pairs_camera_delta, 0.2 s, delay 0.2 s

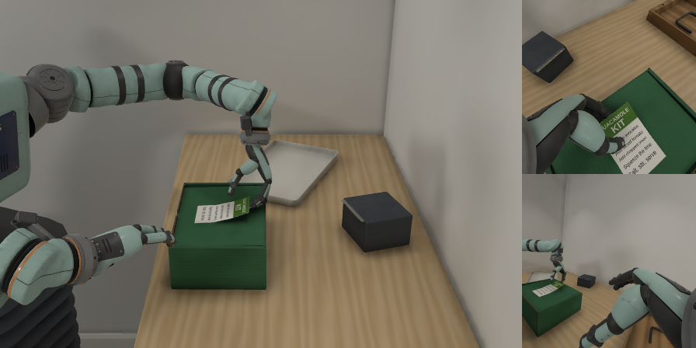R -183 112 978, 11 29 95, 91 -41 2, 81, tips 13 -11 103, 18 89 104, 3 90 105. L -44 49 1388, -63 78 -2, -76 -62 -17, 31, tips 13 -20 104, 17 -63 105, 3 -64 104. Base. Camera 1627, 0 -90 -43

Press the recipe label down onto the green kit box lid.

R: position x=+1 y=+0 z=+0 rotation rx=+0.0 ry=+0.0 rz=+0.1 thumb thumb_x=+0 thumb_y=-1 thumb_z=+0 index index_x=+0 index_y=+0 index_z=+1 middle middle_x=+0 middle_y=+0 middle_z=+0 | L: position x=+9 y=+1 z=+1 rotation rx=+0.0 ry=+0.0 rz=+0.1 grip=-1 thumb thumb_x=+0 thumb_y=+1 thumb_z=+0 index index_x=+0 index_y=+3 index_z=+0 middle middle_x=+0 middle_y=+1 middle_z=+2 | base forward=+0 left=+0 turn_left=+0.0
